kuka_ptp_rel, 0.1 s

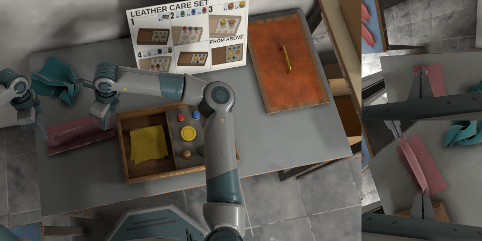R joints 89 13 -79 90 -73 90 -159, 536 75 69, -26 24 -93, 80 -48 -35, 2. L joints 118 41 -124 97 125 -89 139, 534 286 70, -37 0 -93, 92 9 -37, 2. Torso joints 517. Base. Camera 145 -124 1264, 29 -6 -95, -17 -99 1

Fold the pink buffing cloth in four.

R: PTP_REL {A1 -0.29, A2 0.14, A3 -0.06, A4 0.72, A5 0.05, A6 -0.19, A7 0.58}
R: GRIP(0.1)
L: PTP_REL {A1 -0.21, A2 0.21, A3 -0.01, A4 0.35, A5 0.06, A6 0.11, A7 0.11}
L: GRIP(0.8)
